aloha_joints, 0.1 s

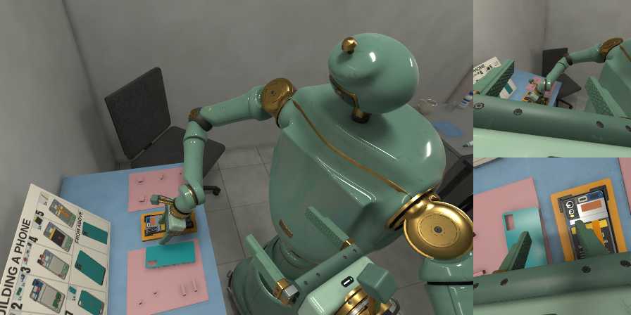R joints 47 47 -77 111 48 -91 -65, 455 -243 59, 47 -15 -87, -30 -95 0, 68. L joints 50 57 -14 128 -66 65 -52, 346 128 547, 3 -100 -10, -99 -2 -10, 110. Torso joints 382. Base. Camera 542 258 898, -41 -58 -70, -86 50 9
[0.881, 0.986, -0.250, 2.237, -1.148, 1.135, -0.902, 1.00, 0.815, 0.828, -1.348, 1.939, 0.842, -1.595, -1.139, 0.62, 0.382, 0.000, 0.000, 0.000]

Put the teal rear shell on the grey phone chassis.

[0.880, 0.986, -0.250, 2.237, -1.148, 1.135, -0.902, 1.00, 0.808, 0.705, -1.349, 1.927, 0.883, -1.750, -1.026, 0.78, 0.382, 0.000, 0.000, 0.000]
